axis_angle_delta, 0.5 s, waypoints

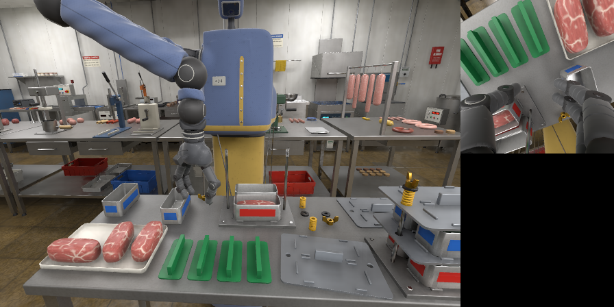R 630 -40 136, -2 -1 -100, -41 -91 2, 61, tips 0 -43 176, 15 41 178, -15 41 178. Base. Camera 1257 167 485, -94 -15 -31, -15 99 -2

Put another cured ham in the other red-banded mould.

position: 7.6 -15.8 -1.6; rotation: -0.02 -0.01 -1.00 34.3; gripper: 6.2; thumb: 0.0 0.0 0.0; index: 0.0 0.0 0.0; middle: 0.0 0.0 0.0
base: 0.0 0.0 0.0
